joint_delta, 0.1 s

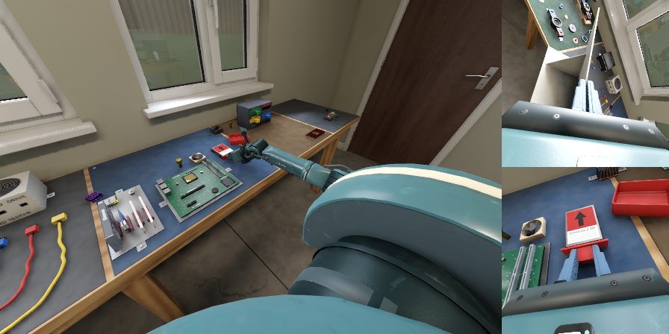R joints 32 51 -30 79 -133 35 12, 644 -428 16, 83 3 -55, 3 -100 -1, 27. L joints 72 131 -27 111 -70 81 56, 245 545 437, 71 27 -65, 66 -56 50, 2. Torso joints 323. Base. Head -42 38. Camera 94 -57 463, 59 -52 -62, -67 -75 0

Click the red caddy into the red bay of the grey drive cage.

R502502501504500506501474 L502500500500502499501498 B500500500
